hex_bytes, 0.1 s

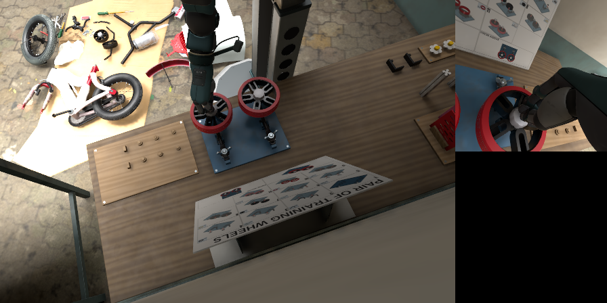R -104 695 391, 5 100 -2, -29 0 -96, 0, tips 15 43 123, 24 49 125, 6 49 124. Base. Camera 825, -7 94 34, 100 7 0

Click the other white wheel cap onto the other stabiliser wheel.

8027FB823800800800FFF800800800800800800800800800800800800
